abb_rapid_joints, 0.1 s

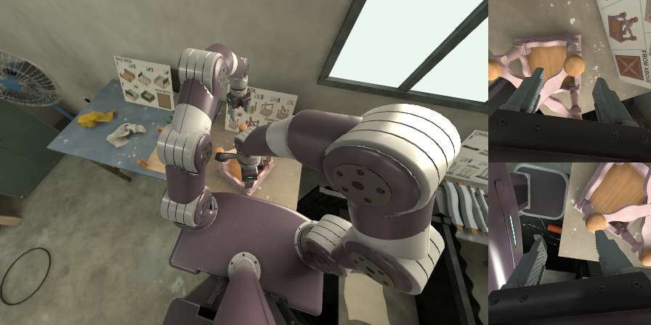R joints -57 -1 30 112 0 38 126, 229 65 1121, 0 1 -100, 94 35 1, 71. L joints -1 35 16 75 0 54 -126, 536 185 1099, -1 0 -100, 80 -59 -1, 70. Torso joints 829. Base. Camera 3 18 1685, 44 12 -89, 26 -97 0
T_ROB_R: MoveAbsJ [-56.6,-1.1,30.0,112.1,0.0,38.4,126.1], vmax, fine, tool0;
T_ROB_R: g_MoveTo 70.5;
T_ROB_L: MoveAbsJ [-0.6,35.0,16.3,74.8,-0.2,54.2,-125.8], vmax, fine, tool0;
T_ROB_L: g_MoveTo 70.5;
Set_torso [829.4];
Set_base [0.0,0.0,0.0];

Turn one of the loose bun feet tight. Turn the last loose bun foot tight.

Stop;
